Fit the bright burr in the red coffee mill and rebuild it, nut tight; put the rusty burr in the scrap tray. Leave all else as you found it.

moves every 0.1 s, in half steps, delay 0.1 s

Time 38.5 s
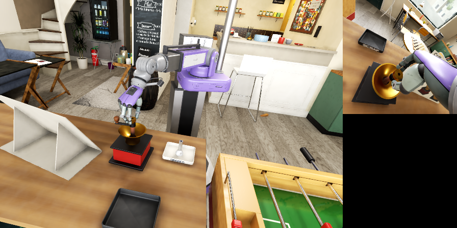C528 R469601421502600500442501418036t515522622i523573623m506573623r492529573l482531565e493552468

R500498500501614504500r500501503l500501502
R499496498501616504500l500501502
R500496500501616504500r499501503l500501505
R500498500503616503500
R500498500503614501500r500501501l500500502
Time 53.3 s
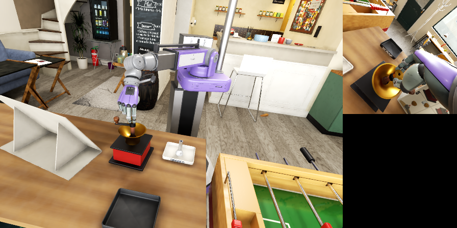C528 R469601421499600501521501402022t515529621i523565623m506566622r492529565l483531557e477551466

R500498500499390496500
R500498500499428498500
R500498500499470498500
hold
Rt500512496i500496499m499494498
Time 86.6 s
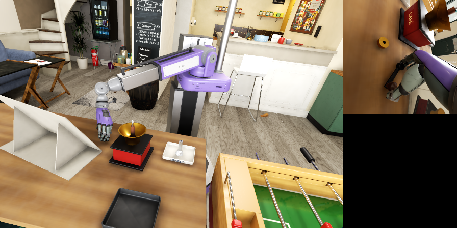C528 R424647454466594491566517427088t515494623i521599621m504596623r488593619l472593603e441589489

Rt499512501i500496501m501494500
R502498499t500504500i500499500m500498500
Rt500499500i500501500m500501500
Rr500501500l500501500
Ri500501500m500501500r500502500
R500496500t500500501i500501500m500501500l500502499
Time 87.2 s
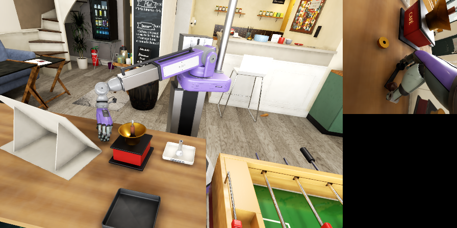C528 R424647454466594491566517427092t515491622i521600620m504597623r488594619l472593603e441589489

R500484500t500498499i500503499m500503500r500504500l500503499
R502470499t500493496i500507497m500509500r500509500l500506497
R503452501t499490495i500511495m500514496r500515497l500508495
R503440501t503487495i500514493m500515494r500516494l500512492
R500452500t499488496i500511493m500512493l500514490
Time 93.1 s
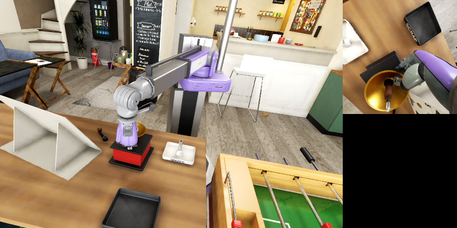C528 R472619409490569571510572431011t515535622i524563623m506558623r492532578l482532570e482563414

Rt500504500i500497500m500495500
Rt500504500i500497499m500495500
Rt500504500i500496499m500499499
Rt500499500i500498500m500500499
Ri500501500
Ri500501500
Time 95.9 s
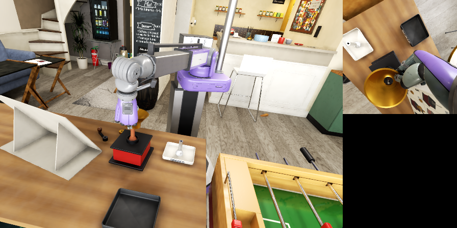C528 R472591408490570571510572431000t516540621i523552620m506552622r493528566l483530558e482537414

R514468491502516499500
R525502482503530501500
R537534474501544502500
R548560468500556500500
R553576464500564500500
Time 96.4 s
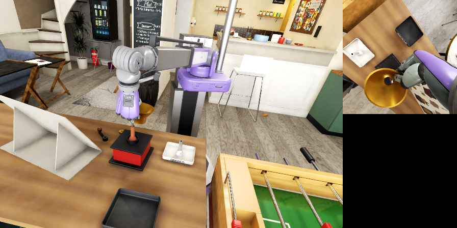C528 R478591404508570571492572431000t516540621i522552620m506552622r492528564l483531556e485540410

R556582462502568499500
R559582463500570500500
R560582465500570500500
R560582465498570501500
R559582463498570501500
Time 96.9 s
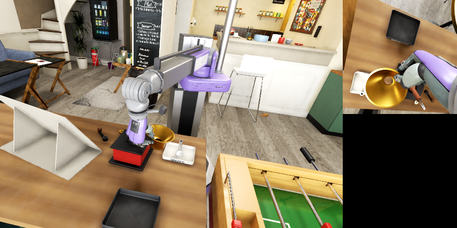C528 R494612394547569555455572448000t516540621i522552620m506552622r492528564l483531556e492559406

R558584466500568500500t504537475m498483489r500501498
R555586469500564500500
R543582478498550501500
R526570488498530501500
R509554497
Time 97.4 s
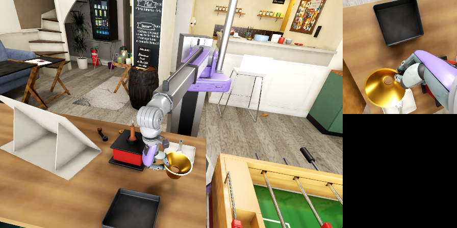C528 R508634385568570524434572477000t516540621i522552620m506552622r492529564l483531556e500578406

R502538499500504500500
R501520502
hold
hold
hold
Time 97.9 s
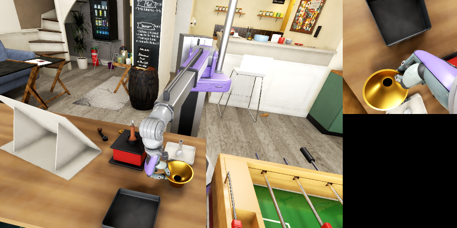C528 R509641384568570522434572479000t515541621i522552620m507553622r492529564l483531556e501582406

Rt501520490i498490496m499490495r500500499
Rt499500500i500499500m500501500r500500501l500500501
Rt500499500i500501500r499500500l499500500
Rr500500499l500500499
Rt500500499i500501500m500500499r500500499l501500500
R498496501i500501500m500501499l501500500
R493486498t500496499i500505501m500505499r500500501l500500501
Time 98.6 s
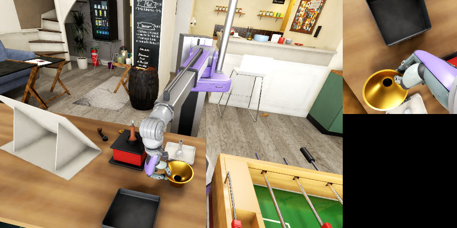C528 R509641384568570522434572479002t515538621i523554621m507555622r492529564l482531556e501582406

R484476497t500492500i500510502m500510500r500501505l500499505
R475464494t500490501i501512502m500511501r500500506l500500509
R469452492t500490501i501513501m500511501r500499507l500501510
R476446498498500501500t500490501i501513501m500511501r499501508l500501505
R484444508498500505500t500489500i500511499m500511500r499502506l500501502
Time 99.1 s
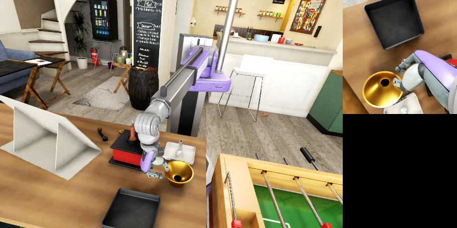C528 R504635383568570522434572479024t515528622i523566623m507567623r492529570l482531564e497577404

R479432529495500515500t500491500i500508499m500509500r499502504l500501502
R465424549492500524500r500501503l500501505
R453424564489500534500
R447428571488500538500
R444430574489500540500
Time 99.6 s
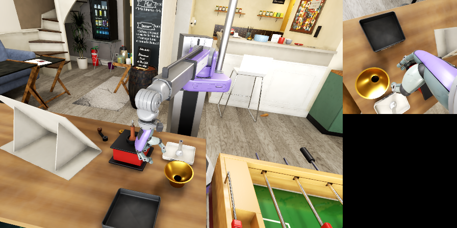C528 R495617392554583517421556475048t515516622i524578622m507579623r491531578l482532570e499558420

R444432574489498540500
R444434574487498541500
R446434573487500541500
R446436573487500541500
R449442570489500540500
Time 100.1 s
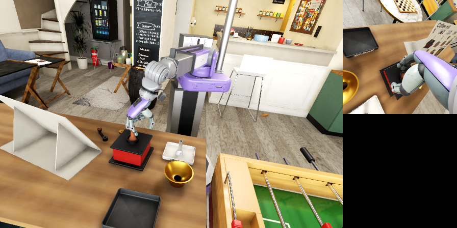C528 R479600410522597506407523470048t515516622i524579622m507579623r492531579l482532570e503546444

R457466558491500533500
R467492544494500525500
R480520527497500514500
R491534512498500507500
R499536503
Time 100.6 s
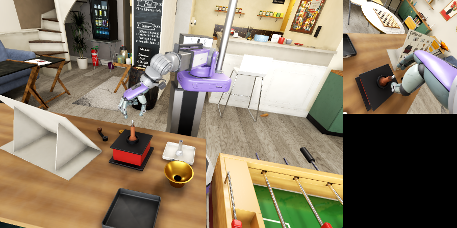C528 R470597421501600500405501469048t515516622i524579622m507579623r492531579l482532570e506549456

R500530500
hold
R501504502
R501500502
hold
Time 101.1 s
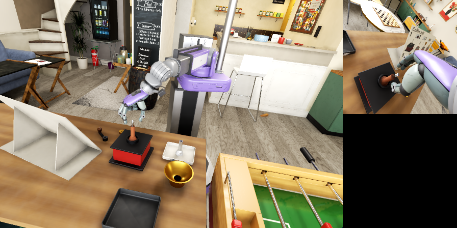C528 R470602421500600500405500469048t515516622i524579622m507579623r492531579l482532570e506553456

hold
hold
R500512500t500502500i500499500m500498500
R500524500t500506500i500495500m500495500
R501534502t500505500
R501534502t500504500i500495500m500495500
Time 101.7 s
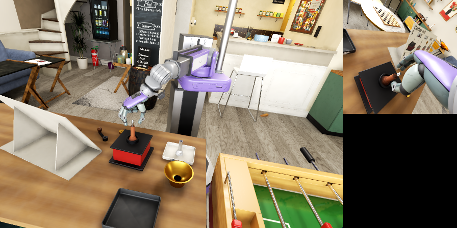C528 R469607421500600500405500469040t515520622i524575623m507575623r492531579l482532570e506556456

R501534502t500503500m500495500
R500526500t500503500i500497500m500495500
R501516502t500504500m500495500
Rt500504500m500495500
Rt500504500i500498500m500495500
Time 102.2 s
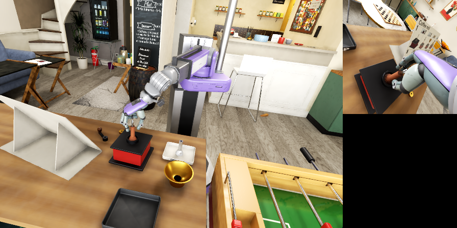C528 R470613421500600500405500469030t515524622i524571622m507569623r492531579l482532570e506561456

Rt500504500m500495500
Rt500504500i500498500m500495500
R500498500t500504500m500495500
Rt500504500i500498500m500495500
Rt500504500m499500500
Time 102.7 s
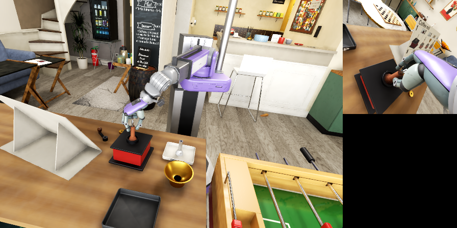C528 R469612421500600500405500469020t515530622i524569622m507561623r492531579l482532570e506561456

Rt500504500i500498501
Rt500505500
Rt500499500i500496500
Rt500499500i500493499
Ri500493499
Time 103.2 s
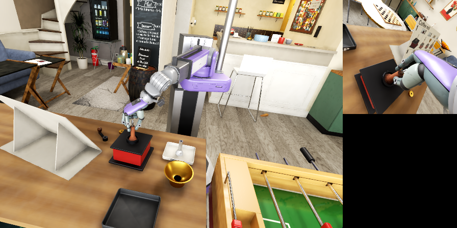C528 R470612421500600500405500469015t515533622i524563623m506562623r492531579l482532570e506561456

Ri500495499
Ri500496499
Rt501507498i499498500m500497499r500500498
Rt501511496i499497499m500495498r500499496l501499496
Rl502499496
Ri499495499m500495498r500499496
R498490501t501511496i499493498m500494497r500499496l502500496
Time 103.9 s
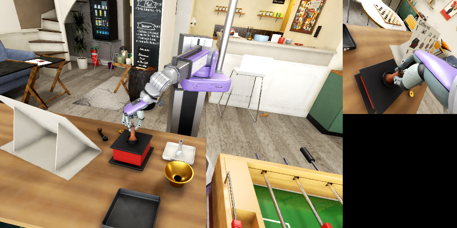C528 R470613421500600500405500469010t515535621i524560622m506561622r492530575l483531567e506561456

R498476501t501512496i499492498m500493497r500499496l501499496
R501458502r500499496l501499496
R501440502m500494498r500499496l500499496
R501424502r500499496
R501412502t502514495r500499496l500500498
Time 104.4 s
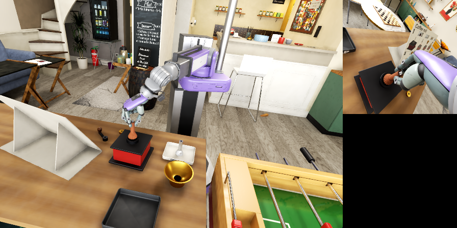C528 R469603421500600500405500469009t515535622i524559622m506560622r492529570l484530560e506552456

R501408502t502516494i498492498m500492497r500499496l500501498
R500408500t502517492i498491497m500491496r500500496
R501420497t502518492i498490497l500501498
R502438493500498500500m499491496
R506464476500494500500r500501498
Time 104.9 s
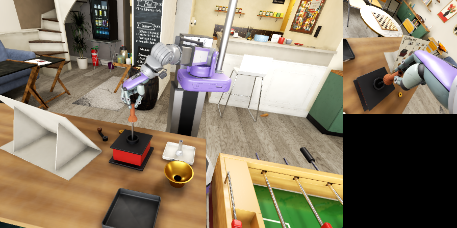C528 R470582421500600500405500469008t515536621i524559622m507560622r492528566l483531557e506535455

R511490455500488500500
R516518432500484500500
R520540416500480500500
R523552406500476500500
R524554404498476501500
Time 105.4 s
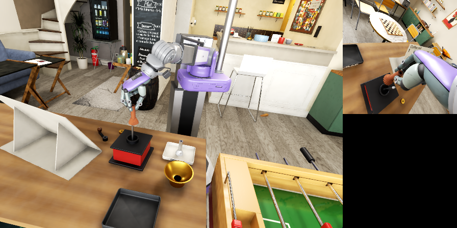C528 R473585405500600501410500457008t514536621i524559622m506560622r492529565l483531556e507539441

R524554404498476501500
R523554406497476499500
R523554406497476499500t503517493i498490497r500500498
R523554404498476501500
R524554404498474501500
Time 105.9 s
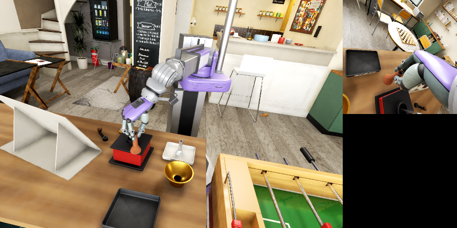C528 R479599381500600501421500439008t515536621i524559622m506560622r492529564l483531556e508551422

R525554406497474499500
R522556409497476499500
R518564417498480501500
R514562439498484501500
R510556469
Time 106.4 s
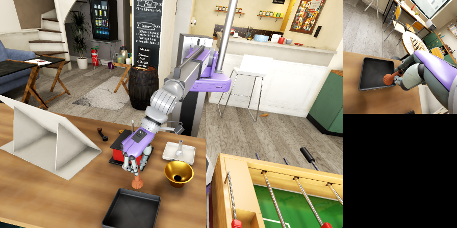C528 R485615357500600501434501424008t515536621i524559622m506560622r492529564l483531556e508565404

R505538490497496499500
R502518499
hold
hold
R499514503
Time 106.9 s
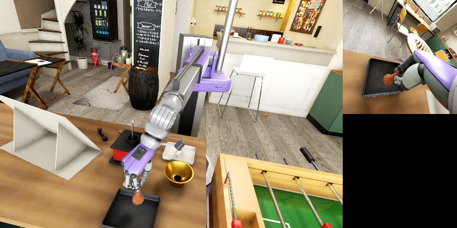C528 R486622355500600500437500423008t515536621i524559622m506560622r492529564l483531556e508570402

R501532502
R501544502
R501546502
R499538503
R499528503t504516494i498489497m500490496l501500501
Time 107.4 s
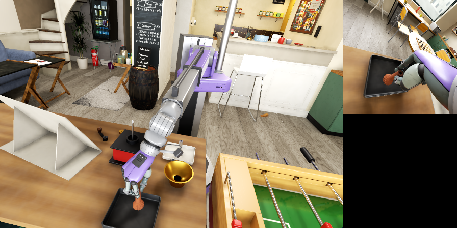C528 R486632354500600500437500423008t515536621i524559622m506560622r492529564l483531556e508579402

R501514502
hold
Rt503518492i498491497m499492496
hold
hold
Rt501510497i499496499m500497499r500500499
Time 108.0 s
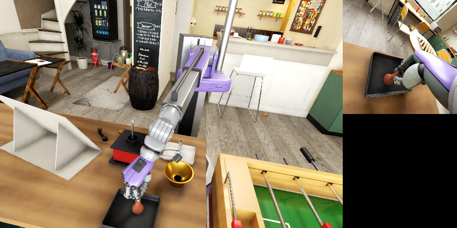C528 R486634355500600500437500423010t515533622i524558622m506559622r492529564l483532556e508581402

R499496503t500500501i500499500m501500500r499500500l500501500
Rt500499500i500501500m501501500r499500500l499500500
R501496502m500501500r500500499l500499500
R501488502t500500499i500501500m500501500r501500500l501500500
R501478502t500499500i500501500m500501500l501500500
R501466502t500495500i500505501m500505500r500500501l500500501
R501456504t500492500i499511501m500510500r499501506l500500506
R503448509500502500500t500490500i499513501m500512501l500500510
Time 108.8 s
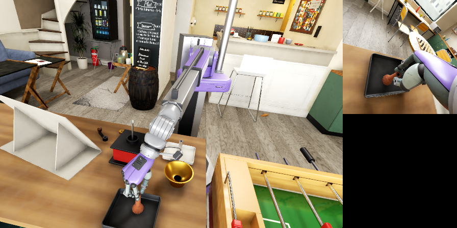C528 R486630354500600500437500423018t515530622i524562623m506563622r493529565l483531556e508575402

R509448518500504500500t500490500i500512500m500512501l500500506
R523456545500512500500t500490500i500511499m500510500r499501507l500501508
R538472574500522500500t500494500i500507499r499501507l500501506
R550484595500528500500i500503499r500501504l500501506
R557494603500530500500r500501502l500501502
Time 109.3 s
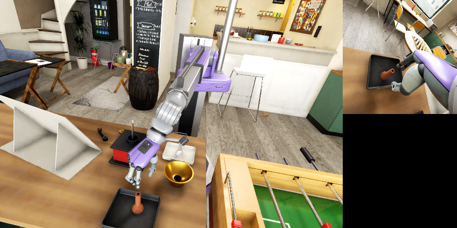C528 R491620365500600500429500430047t515517622i524579623m506579623r491530577l482531568e517568414

R558498606502532499500l500501502
R556500607502532499500
R559498608503532501500
R559498608503532501500
R558500606502532499500
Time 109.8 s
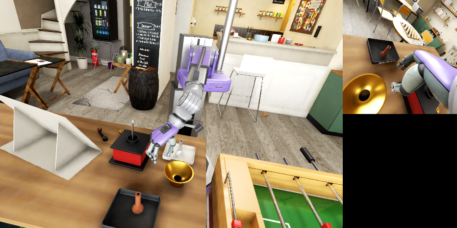C528 R504620389500600499414500450048t515516622i524579623m506579623r491531578l482532570e531567432

R556500607502532499500
R557500609502532499500
R558502606502532499500
R554506600502530499500
R548514589502528499500
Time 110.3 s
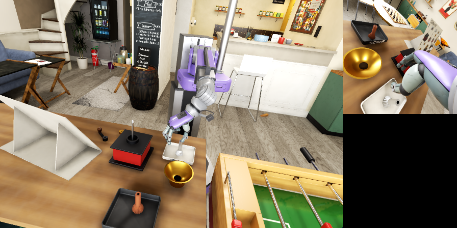C528 R520620419500600499402499478048t515516622i524579623m506579623r491531578l482532570e550567456

R532528563502520499500
R516538532
R506530511
R501512504502502499500
hold
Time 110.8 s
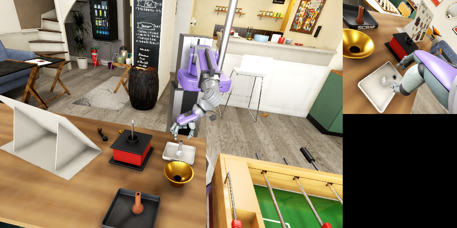C528 R526626430500600499401499489048t515516622i524579623m506579623r491531578l482532570e554572462

hold
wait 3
R499500498
hold
hold
hold
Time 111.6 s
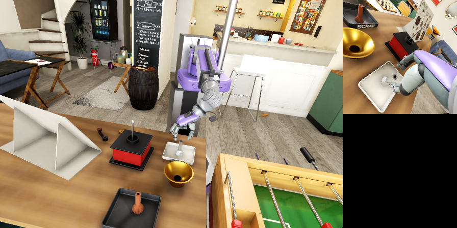C528 R526627430500600500401500490048t515516622i524579623m506579623r491531578l482532570e554572461

R499516504t500501500i500498500m501499500
R498534507t500504500i500495500m501495500
R498538507
R499532504i500495500m500495500
R501520502t500502500i500495500m500495500
